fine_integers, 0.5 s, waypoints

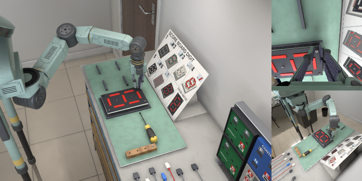R 760 41 70, 0 0 -100, 99 -12 0, 15. Base. Camera 333 -1082 1115, 26 69 -67, 94 -34 0
75987,4094,6979,23483,20811,-8,1472,0,0,0

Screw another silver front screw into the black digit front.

75595,4053,6784,15667,27204,35,1418,-5,-5,0
